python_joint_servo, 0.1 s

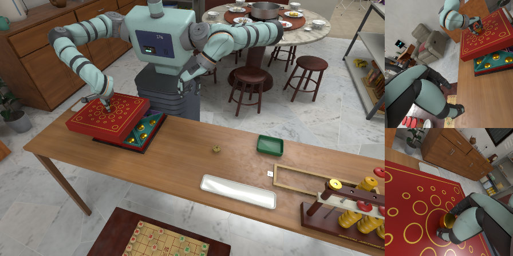R joints 104 35 -95 86 -110 130 -18, 446 -102 134, 1 -1 -100, -76 -65 0, 10, tips 12 23 104, 13 54 105, 5 38 52. L joints 69 100 -43 113 140 -73 1, 457 294 302, 0 0 -100, -61 80 0, 23, tips 13 -14 104, 12 -65 105, 5 -36 62. Torso joints 199. Base. Camera 1030 500 727, -68 -23 -70, -32 95 -1
right.servo_j([1.819, 0.607, -1.656, 1.499, -1.927, 2.276, -0.322])
right.gripper.move(0.010)
right.move_thumb(0.012, 0.023, 0.104)
right.move_index(0.013, 0.054, 0.105)
right.move_middle(0.005, 0.038, 0.052)
left.servo_j([1.212, 1.748, -0.742, 1.977, 2.445, -1.282, 0.021])
left.gripper.move(0.023)
left.move_thumb(0.013, -0.014, 0.104)
left.move_index(0.012, -0.065, 0.105)
left.move_middle(0.005, -0.036, 0.062)
torso.move(0.199)
base.move(0.000, 0.000, 0.000)

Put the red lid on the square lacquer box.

right.servo_j([1.808, 0.511, -1.610, 1.480, -1.907, 2.272, -0.230])
right.gripper.move(0.000)
right.move_thumb(0.014, 0.038, 0.100)
right.move_index(0.015, 0.040, 0.100)
left.servo_j([1.213, 1.748, -0.742, 1.977, 2.444, -1.283, 0.022])
